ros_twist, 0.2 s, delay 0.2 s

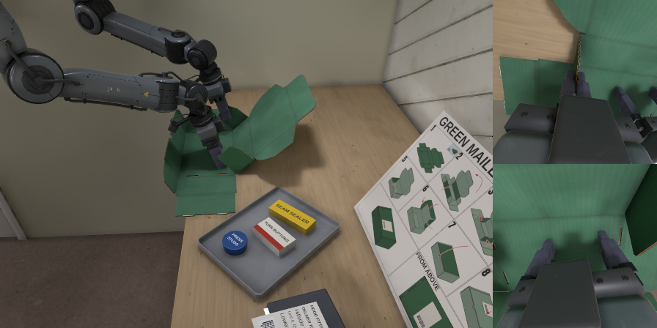R 477 -32 838, 28 4 -96, 15 -99 0, 80. L 500 127 883, 28 0 -96, -1 -100 0, 7. Base. Camera 541 -924 1455, 1 80 -59, 100 -4 -3

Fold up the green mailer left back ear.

right_twist: {linear: {x: 0.000, y: 0.000, z: 0.000}, angular: {x: 0.00, y: 0.00, z: 0.00}}
right_gripper: {position: 0.080}
left_twist: {linear: {x: -0.052, y: -0.017, z: -0.056}, angular: {x: 0.02, y: -0.10, z: 0.29}}
left_gripper: {position: 0.006}
cmd_vel: {linear: {x: 0.000, y: 0.000}, angular: {z: 0.00}}
